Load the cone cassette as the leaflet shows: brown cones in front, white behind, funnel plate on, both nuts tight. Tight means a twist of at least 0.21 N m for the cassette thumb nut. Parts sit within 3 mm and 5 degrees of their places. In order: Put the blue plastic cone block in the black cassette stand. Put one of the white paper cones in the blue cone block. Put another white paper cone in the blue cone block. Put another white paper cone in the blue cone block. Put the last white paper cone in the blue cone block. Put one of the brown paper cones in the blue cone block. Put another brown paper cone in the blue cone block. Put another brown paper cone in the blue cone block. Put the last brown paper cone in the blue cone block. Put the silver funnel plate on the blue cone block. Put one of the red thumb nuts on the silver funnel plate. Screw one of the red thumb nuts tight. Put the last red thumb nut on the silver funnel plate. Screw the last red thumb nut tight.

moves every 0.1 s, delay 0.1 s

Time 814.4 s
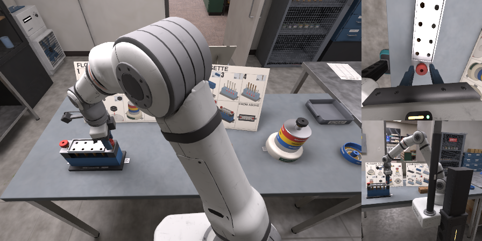C547 R436634352499600501449499586039e499526303

R500500500500446500500
R500500500500446500500
R500499500500447500500
R500500500500447500500
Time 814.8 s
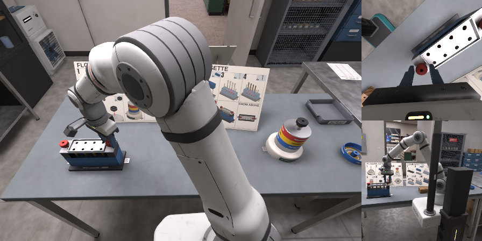C547 R436634352499600501406499535039e499526303

R500500500500446499500
R500500500500446499500
R500500500500447500500
R501500499500447500500
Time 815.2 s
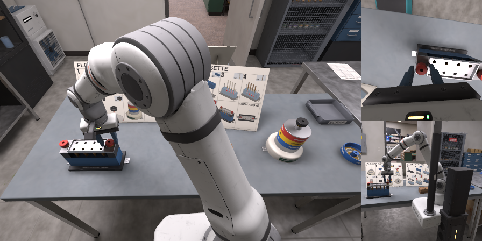C547 R436634352499600501409500459039e499526303

R501500500500446500500
R500500500500446500500
R500500500500447500500
R500499500500447500500
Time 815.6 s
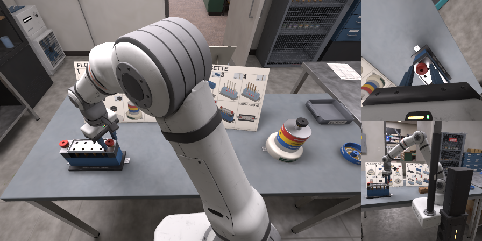C547 R437634351499600501465501406039e499526303

R500499500500446500500
R500500500500446500500
R500500500500447500500
R500500500500447500500
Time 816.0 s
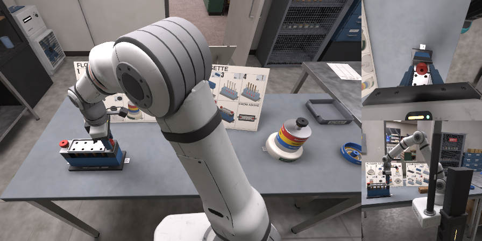C547 R437634352499600501541501409039e499526303

R500500500500446500500
R500500500500446500500
R500500500500447500500
R500500500501447500500
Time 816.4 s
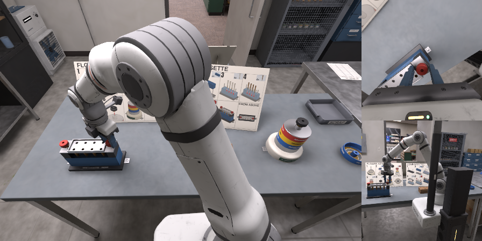C547 R437634352500600500593501464039e499526303

R500500500500446500500
R500499499500446500500
R500499500500447500500
R500500500500450500500
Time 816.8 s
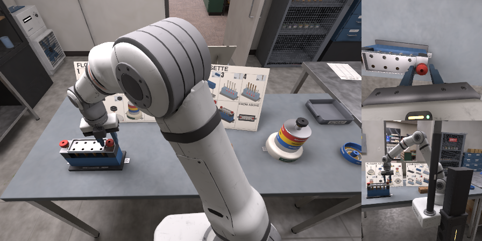C547 R436634352500600501587500549039e499526303

R500500500500468500500
hold
hold
R500500500500500500500
